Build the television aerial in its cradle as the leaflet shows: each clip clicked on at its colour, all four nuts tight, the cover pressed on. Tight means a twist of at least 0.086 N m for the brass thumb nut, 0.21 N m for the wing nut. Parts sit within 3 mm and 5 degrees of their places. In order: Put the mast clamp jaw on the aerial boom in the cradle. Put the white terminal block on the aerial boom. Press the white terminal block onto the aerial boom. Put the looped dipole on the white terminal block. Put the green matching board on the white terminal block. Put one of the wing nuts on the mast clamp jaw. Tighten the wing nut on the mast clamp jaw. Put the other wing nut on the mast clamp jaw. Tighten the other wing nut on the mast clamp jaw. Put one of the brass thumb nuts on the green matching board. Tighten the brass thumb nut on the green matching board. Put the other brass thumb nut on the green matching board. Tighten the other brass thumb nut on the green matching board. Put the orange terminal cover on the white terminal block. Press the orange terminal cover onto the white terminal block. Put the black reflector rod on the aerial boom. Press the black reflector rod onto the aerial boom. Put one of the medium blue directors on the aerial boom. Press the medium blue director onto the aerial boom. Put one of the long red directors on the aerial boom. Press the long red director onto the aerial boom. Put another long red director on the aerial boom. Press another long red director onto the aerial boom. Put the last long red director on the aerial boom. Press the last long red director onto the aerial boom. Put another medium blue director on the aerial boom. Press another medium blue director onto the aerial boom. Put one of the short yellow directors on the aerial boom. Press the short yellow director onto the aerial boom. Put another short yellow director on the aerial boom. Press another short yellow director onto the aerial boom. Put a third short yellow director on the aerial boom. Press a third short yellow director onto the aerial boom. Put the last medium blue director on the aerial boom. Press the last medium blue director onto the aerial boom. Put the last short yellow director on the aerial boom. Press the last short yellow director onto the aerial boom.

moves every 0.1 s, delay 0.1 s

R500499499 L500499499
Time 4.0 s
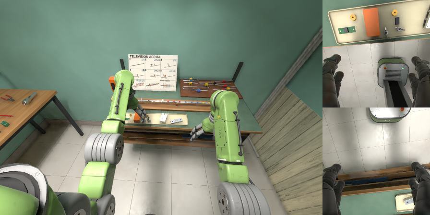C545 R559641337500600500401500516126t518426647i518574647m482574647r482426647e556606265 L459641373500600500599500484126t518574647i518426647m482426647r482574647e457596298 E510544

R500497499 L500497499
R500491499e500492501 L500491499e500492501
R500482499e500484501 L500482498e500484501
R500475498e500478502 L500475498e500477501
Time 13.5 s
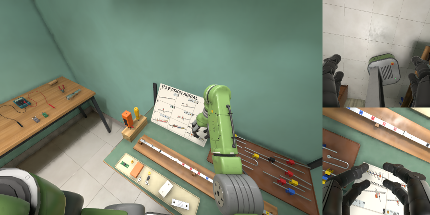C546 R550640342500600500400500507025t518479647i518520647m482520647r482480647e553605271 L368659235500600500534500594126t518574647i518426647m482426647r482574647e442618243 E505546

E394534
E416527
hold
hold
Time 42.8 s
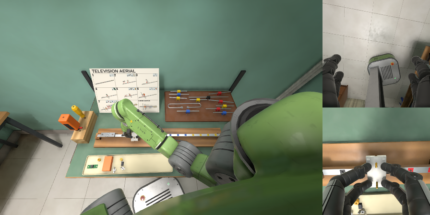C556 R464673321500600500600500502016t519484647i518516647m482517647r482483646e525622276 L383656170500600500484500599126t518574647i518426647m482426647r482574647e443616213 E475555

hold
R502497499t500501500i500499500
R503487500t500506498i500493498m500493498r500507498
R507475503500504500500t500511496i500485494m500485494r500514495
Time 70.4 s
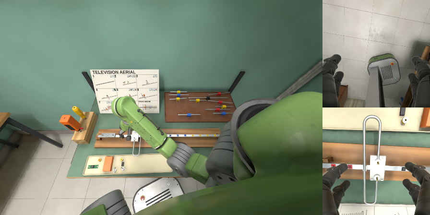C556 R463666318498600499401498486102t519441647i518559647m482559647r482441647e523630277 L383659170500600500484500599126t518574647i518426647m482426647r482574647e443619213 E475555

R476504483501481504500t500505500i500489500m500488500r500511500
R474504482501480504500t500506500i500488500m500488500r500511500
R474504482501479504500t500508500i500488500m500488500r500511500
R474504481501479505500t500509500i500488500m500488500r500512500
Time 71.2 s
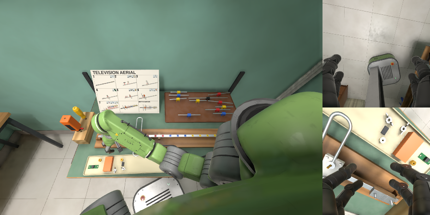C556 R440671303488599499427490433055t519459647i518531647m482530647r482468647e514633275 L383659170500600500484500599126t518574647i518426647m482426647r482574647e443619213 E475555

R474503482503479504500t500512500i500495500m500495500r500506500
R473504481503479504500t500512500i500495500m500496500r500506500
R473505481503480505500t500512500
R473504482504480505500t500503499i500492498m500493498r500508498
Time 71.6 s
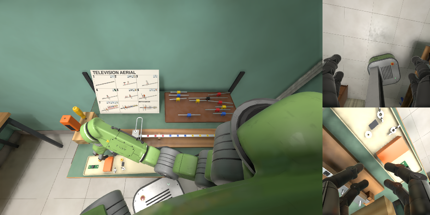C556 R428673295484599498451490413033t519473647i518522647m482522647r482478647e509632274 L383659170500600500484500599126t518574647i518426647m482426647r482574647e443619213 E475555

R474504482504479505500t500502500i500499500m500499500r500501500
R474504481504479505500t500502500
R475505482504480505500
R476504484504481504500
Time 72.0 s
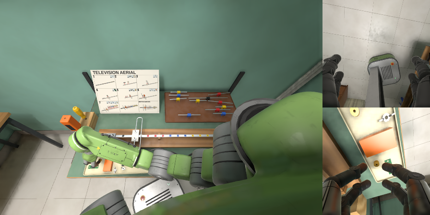C556 R418675288479598498476493403026t519477647i518519646m482519646r482481646e504631272 L383659170500600500484500599126t518574647i518426647m482426647r482574647e443619213 E475555

R479504485504484504500
R483505488504487504500
R488506491503490503500
R493505495502494502500
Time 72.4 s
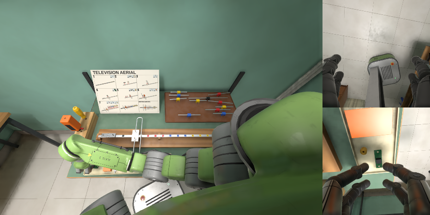C555 R408677281474597498502498400025t519479647i518520647m482520647r482480647e499630271 L383659170500600500484500599126t518574647i518426647m482426647r482574647e443619213 E475555

R497503498501497501500
R500501499
Re502496499
hold
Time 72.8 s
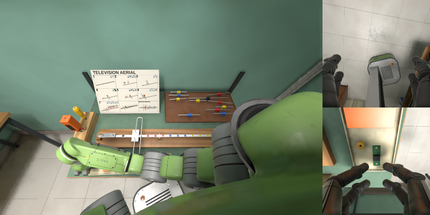C556 R406678280473596498507500400025t519479647i518520647m482520647r482480647e498629270 L383659170500600500484500599126t518574647i518426647m482426647r482574647e443619213 E475555

hold
hold
hold
R501508500e500508500
R501517501
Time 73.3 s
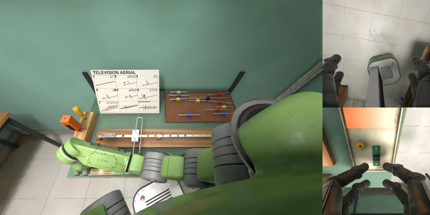C555 R406679280473596498506500400025t519479647i518520647m482520647r482480647e498630270 L383659170500600500484500599126t518574647i518426647m482426647r482574647e443619213 E475555

R502520501
R501516501500501501500
R502511500
hold
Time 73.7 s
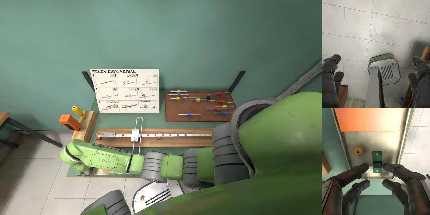C556 R406685281473596498506500400025t519479647i518520647m482520647r482480647e499631270 L383657170500600500484500599126t518574647i518426647m482426647r482574647e443618213 E475555

hold
Rt500503500i500497500m500497500r500503500
Rt500505500i500495500m500495500r500506500
Rt500505500
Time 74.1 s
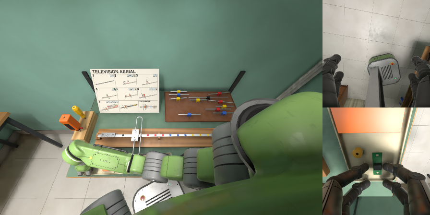C555 R406685281473596498506500400021t519482647i518518647m482518647r482482647e499631270 L383657170500600500484500599126t518574647i518426647m482426647r482574647e443618213 E475555

Rt500505500i500495500m500495500r500506500
Rt500505500i500495500m500495500r500505500
Rt500503500i500498500m500498500r500501500
Rt500504499i500494498m500494498r500506498
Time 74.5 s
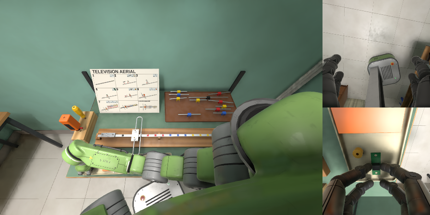C555 R406685281473596498506500400012t519486647i518514647m482513647r482487647e499631270 L383657170500600500484500599126t518574647i518426647m482426647r482574647e443618213 E475555

Rt500507497i500489496m500491496r500510496
Rt500509496i500486494m500488495r500513494
Ri500488495
Rt500509496i500487495m500492497r500508497
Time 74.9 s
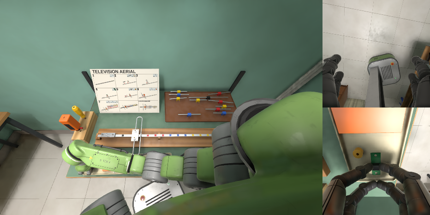C556 R406685281473596498506500400009t519487646i518513646m482507644r482495644e499631270 L383657170500600500484500599126t518574647i518426647m482426647r482574647e443618213 E475555

hold
Rm500493497
R502499499500499500500
R504492501500498500500
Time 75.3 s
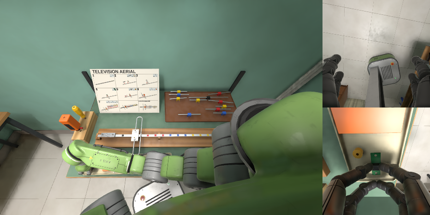C555 R406685281473596498506500400009t519487646i518512646m482506644r482495644e499631270 L383657170500600500484500599126t518574647i518426647m482426647r482574647e443618213 E475555

R507483504500495500500t500508497i500489496m500495498r500505497
R518476511501487498500t500505499i500493498m500499500r500501500
R531474519502478496500t500504499i500494498
R540477525502471496500t500505498i500492497m500498499r500503499
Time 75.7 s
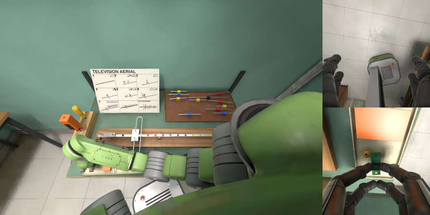C555 R414677285476597495524501403010t519487647i518513646m482507645r482494645e503630272 L383657170500600500484500599126t518574647i518426647m482426647r482574647e443618213 E475555

R545482528502466496500t500506497i500491496m500496498r500504498
R547486528501464496500t500508497i500489496m500495498r500506497
R547486529500464497500t500509497i500488496m500494498r500507497
R547486529499465497500t500510497i500486495m500492497r500508497
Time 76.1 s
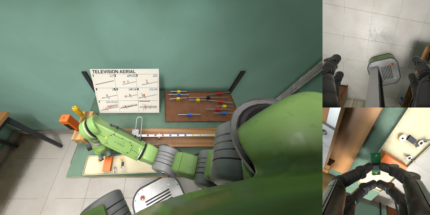C556 R432670297484598486568501427009t519488646i518513646m482507645r482494645e511629277 L383657170500600500484500599126t518574647i518426647m482426647r482574647e443618213 E475555

R547486529499465498500t500510496r500508496
R547486529498464499500t500509496i500487495m500493497r500507497
R547487529497464500500t500507497i500489496m500495498r500505498
R544490527497466500500t500506498i500491497m500497499r500503499
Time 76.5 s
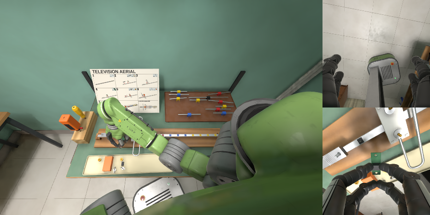C556 R452664309493597478595499469009t519488647i518513647m482507645r482495645e518621281 L383657170500600500484500599126t518574647i518426647m482426647r482574647e443618213 E475555

R540495524497470500500t500505498i500492497m500498499r500502499
R529502517497479500500
R517509510498488500500t500505498i500493497m500499499r500501499
R507507504t500504499i500494498r500501500
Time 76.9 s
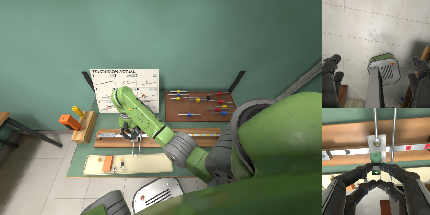C556 R463665316500596473600500500010t519487647i518513647m482507645r482494645e521615283 L383657170500600500484500599126t518574647i518426647m482426647r482574647e442618213 E475555

R503503501t500504498
Rm500499500
hold
hold
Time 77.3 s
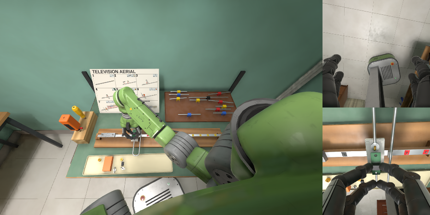C556 R464666316501596473600500501010t519487647i518513647m482508645r482494645e521615283 L383657170500600500484500599126t518574647i518426647m482426647r482574647e443618213 E475555

R501500501
R500501503
R500503503
R501504503
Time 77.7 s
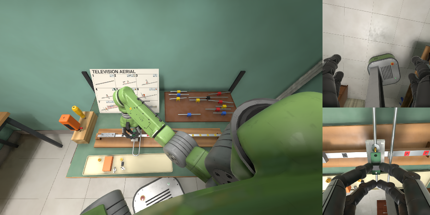C556 R464666317501596473600500501010t519487647i518513647m482508645r482494645e520615283 L383657170500600500484500599126t518574647i518426647m482426647r482574647e443618213 E475555

R501504501
R501503500
R501502500
R501502500
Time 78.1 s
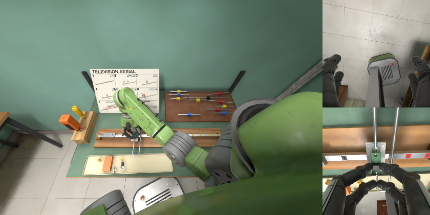C556 R464668318501596473600500501010t519487647i518513647m482508645r482494645e520616284 L383657170500600500484500599126t518574647i518426647m482426647r482574647e443618213 E475555

R502503499
R502503499
R501504500
R501504500
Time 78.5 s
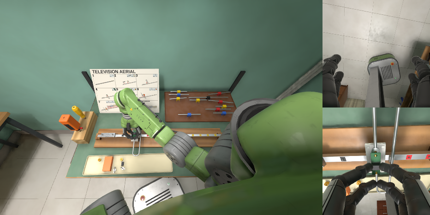C556 R464669318501596473600500501010t519487647i518513647m482508645r482494645e520617284 L383657170500600500484500599126t518574647i518426647m482426647r482574647e443618213 E475555

R501505499
R501505499
hold
hold
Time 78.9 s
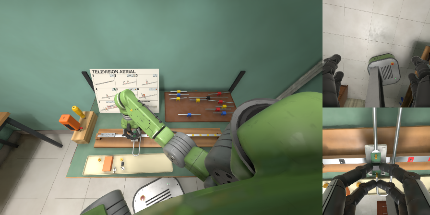C556 R463671318501596473600500501011t519487647i518514647m482508645r482493645e520618284 L383657170500600500484500599126t518574647i518426647m482426647r482574647e443618213 E475555

Rt500503499i500495498r500501499
Rt500501500i500498500m500499500r500501500
Rt500499500i500501500m500501500r500499500
Rt500499500i500501500m500502500r500498500
Rt500498500i500502500m500503500r500498500
Rt500497500i500503500m500503500r500497500
Rt500495500i500505500m500507501r500492501
Ri500504500m500507501r500491501
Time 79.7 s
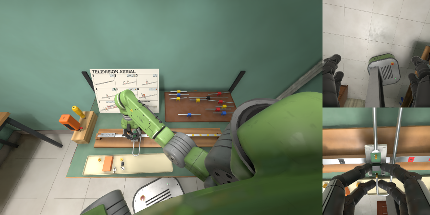C556 R464671318501596473600500501016t519484647i518516647m482511645r482491645e520619284 L383657170500600500484500599126t518574647i518426647m482426647r482574647e443618213 E475555

Rt500498500m500506501r500492501
Rm500504501
hold
Ri500500499r500499500
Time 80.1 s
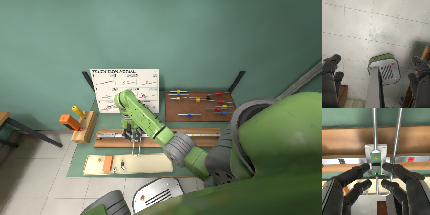C556 R464671318501596473600500501022t519481647i518519646m482518647r482481647e520619284 L383657170500600500484500599126t518574647i518426647m482426647r482574647e443618213 E475555

Rm500501500r500499500
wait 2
R502495500
R502491500
R501492500
hold
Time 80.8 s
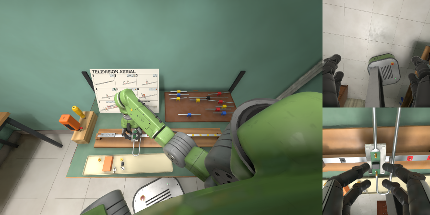C556 R464669318500596473600500501022t519481647i518519646m482519647r482481647e520618284 L383657170500600500484500599126t518574647i518426647m482426647r482574647e443618213 E475555

hold
hold
R501492495501497501500t500505500i500496501m500495500r500505500
R500485489502492502500
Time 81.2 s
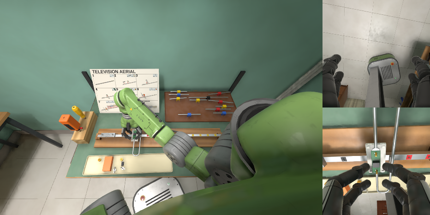C556 R464668317501596473600500503021t519482647i518519646m482518647r482482647e521616283 L383657170500600500484500599126t518574647i518426647m482426647r482574647e443618212 E475555

R498488476504483504500t500505500i500496500m500495500r500505500
R496497463506474505500t500502499i500497499m500497499r500502499
R495506454507468505500t500505498i500492497m500492497r500507497
R494512452507465505500t500501499i500498499m500498499r500502499
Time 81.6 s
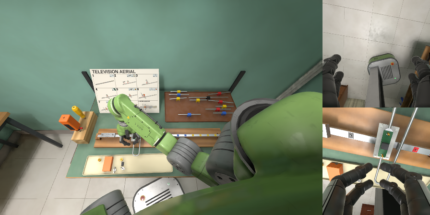C556 R462666304502598482593505536010t519487646i518514646m482512646r482487646e525617275 L383657170500600500484500599126t518574647i518426647m482426647r482574647e443618213 E475555

R494516451506464504500t500504499i500494498m500494498r500506498
R494516452506464503500t500506498i500492497m500492497r500508497
R495516455506466502500t500507497i500490496m500490496r500510496
R495515459505469502500t500496502i500504503m500506503r500495503e508503489
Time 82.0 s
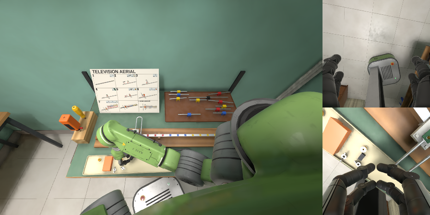C555 R459673284504600494562502578000t519493644i518506643m482506644r482493644e530620267 L383657170500600500484500599126t518574647i518426647m482426647r482574647e443618213 E475555

R497514469503477501500m500507503r500494503e505503493
R498512480502486501500i500506503e502503496
R500508491501494500500
hold
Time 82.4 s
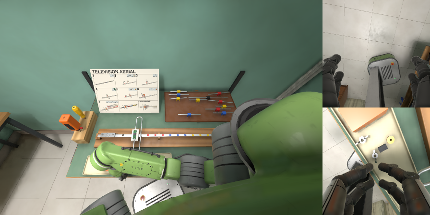C555 R458678275505600499541499591009t519487647i518512647m482512647r482488646e531621265 L383657170500600500484500599126t518574647i518426647m482426647r482574647e443618213 E475555

R501500500499500501500
hold
hold
R501500501500497500500
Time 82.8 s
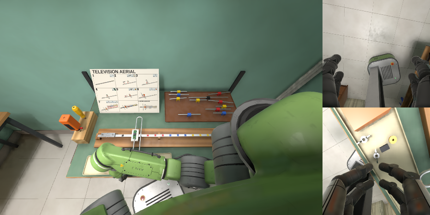C556 R458678275504600498541500591009t519487647i518512647m482513647r482488647e531621265 L383657170500600500484500599126t518574647i518426647m482426647r482574647e443618213 E475555

R502502502500494500500
R502507503500493500500
R503511502500493500500
R502513501
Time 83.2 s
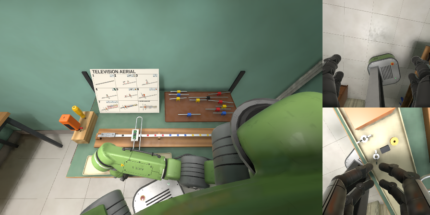C555 R458681276505600499533500595009t519487647i518513647m482513647r482488647e532622265 L383657170500600500484500599126t518574647i518426647m482426647r482574647e443618213 E475555

R502514501500498500500
R501509500
hold
R501500500
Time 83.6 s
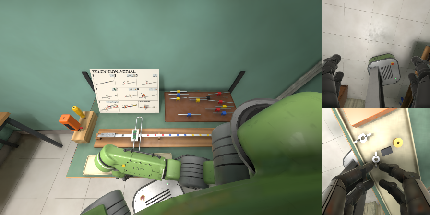C555 R459685276505600499531500595009t519487647i518513647m482513647r482488647e532623265 L383657170500600500484500599126t518574647i518426647m482426647r482574647e443618213 E475555

hold
Rt500503500i500497500m500497500r500503500
Rt500505500i500495500m500495500r500505500
Rt500505500i500495500m500495500r500501500
Rt500505500i500494500m500495500
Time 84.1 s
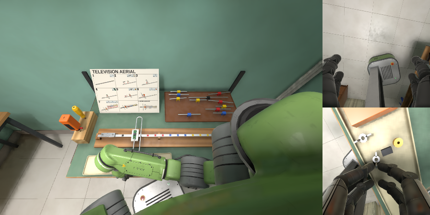C555 R459685276505600499531500595002t519491647i518509647m482509647r482488647e532623265 L383657170500600500484500599126t518574647i518426647m482426647r482574647e443618213 E475555

Rt500501499i500498499m500499499r500503499
Rt500507497i500490495m500491496r500513495
Rt500513493i500481490m500483491r500522490
Rt500517491i500476487m500479488r500525487
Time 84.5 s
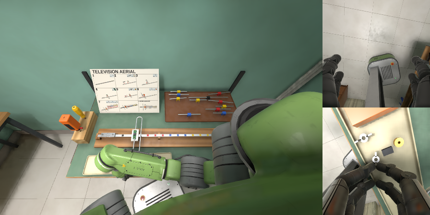C555 R459685276505600499531500595000t519493646i518507646m482504645r482493646e532623265 L383657170500600500484500599126t518574647i518426647m482426647r482574647e443618213 E475555

Ri500477487
R501498500i500477487m500480489r500522488
R500491501500501500500
R498482503500503500500
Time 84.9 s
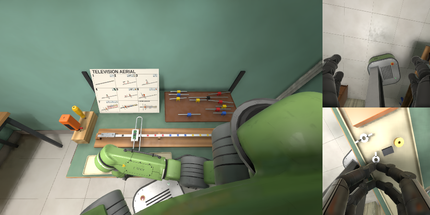C555 R458683276505600499531500595000t519494646i518507646m482504645r482494645e532623265 L383657170500600500484500599126t518574647i518426647m482426647r482574647e443618213 E475555

R493473511500511500500
R487469519500519500500
R481474528500527501500
R477482533500532501500
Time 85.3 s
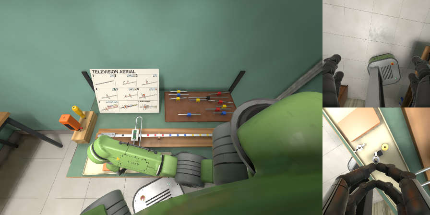C555 R453672283504600498554500584000t519494646i518507646m482504645r482494645e525619268 L383657170500600500484500599126t518574647i518426647m482426647r482574647e443618213 E475555

R475488535500534500500
R474489535501535500500
R475490535501535500500
R476490534500534501500
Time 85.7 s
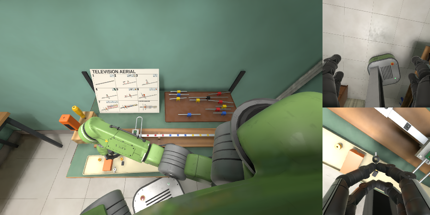C556 R442667298503600496589499547000t519494646i518507646m482504645r482494645e512617275 L383657170500600500484500599126t518574647i518426647m482426647r482574647e443618213 E475555

R478491532500532501500
R481493529500528501500
R486498521500521500500
R491502513501514500500
